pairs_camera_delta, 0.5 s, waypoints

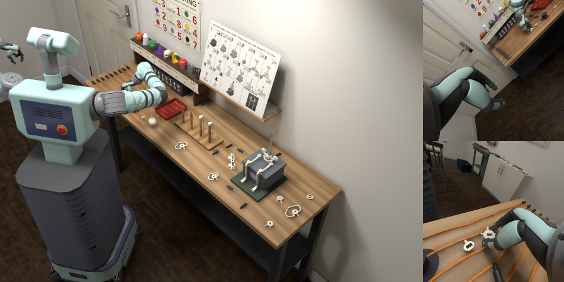R -473 -235 2291, -13 92 37, -94 -24 25, 10, tips 13 23 105, 12 55 106, 6 37 58. L -995 -411 2127, 0 73 68, -73 46 -51, 14, tips 13 -21 105, 13 -58 106, 6 -37 62. Base. Camera 1409, 1 -73 -68

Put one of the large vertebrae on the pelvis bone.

R: position x=+3 y=-19 z=-15 rotation rx=-0.1 ry=+2.9 rz=+2.6 grip=-10 thumb thumb_x=+1 thumb_y=+10 thumb_z=-2 index index_x=+1 index_y=-10 index_z=-2 middle middle_x=+0 middle_y=+0 middle_z=-3 | L: position x=+0 y=+0 z=+0 grip=-1 thumb thumb_x=+0 thumb_y=+0 thumb_z=+0 index index_x=+0 index_y=+0 index_z=+0 middle middle_x=+0 middle_y=+0 middle_z=+0
